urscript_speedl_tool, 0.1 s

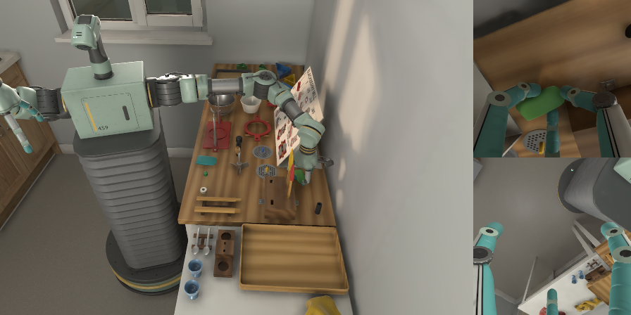R -607 543 695, 0 100 0, 97 0 23, 142, tips 0 -82 147, 71 41 147, -71 41 147. L 256 920 882, 0 100 -1, 15 -1 -99, 34, tips 0 22 146, 24 -13 146, -24 -13 146. Base. Camera 959, 0 67 74, 100 0 0

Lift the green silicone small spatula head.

speedl(in_tool([0.000, 0.000, 0.000, 0.00, 0.00, 0.00]), a=5) # right
rq_move(0) # right
set_thumb([0.000, 0.000, 0.000]) # right
set_index([0.000, 0.000, 0.000]) # right
set_middle([0.000, 0.000, 0.000]) # right
speedl(in_tool([-0.024, 0.010, -0.239, -0.22, -0.13, 0.10]), a=5) # left
rq_move(220) # left
set_thumb([0.000, 0.000, 0.000]) # left
set_index([0.000, 0.000, 0.000]) # left
set_middle([0.000, 0.000, 0.000]) # left
set_base([0.000, 0.000, 0.00])
